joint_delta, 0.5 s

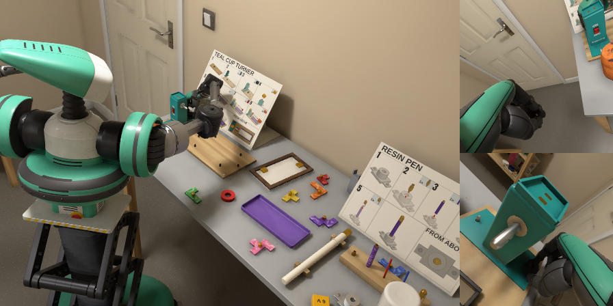R joints 85 32 -76 45 109 -64 -58, 676 -211 31, 2 1 -100, 48 88 2, 7, tips 15 32 124, 15 64 126, 6 44 68, -9 40 60, -21 40 54. L joints 113 65 -90 130 72 -74 56, 461 152 184, 1 0 -100, -98 21 -1, 0, tips 13 -42 122, 22 -49 125, 4 -50 125, -13 -51 122, -27 -53 109. Torso joints 223. Base. Camera -924 -569 1068, 79 8 -61, 15 -99 6

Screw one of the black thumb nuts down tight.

R507548459595472575637493t506540478i510454472m500500495r499502496l500502497 L500501500500500501500500t500500500i499501499m500502499l500500500 B500500500
